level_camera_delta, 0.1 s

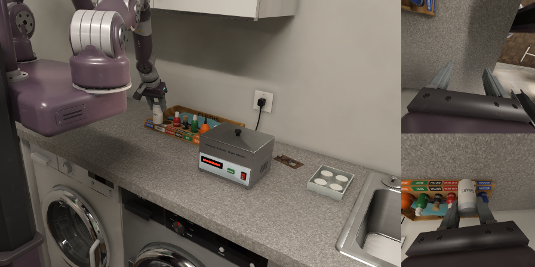R -153 451 1295, 15 90 42, -93 -1 36, 41. L -414 325 1301, 0 100 0, -58 0 -81, 70. Base. Camera 579, 2 40 92, 100 -5 0

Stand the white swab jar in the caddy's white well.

R508500525501503500498 L500500500 B500500500
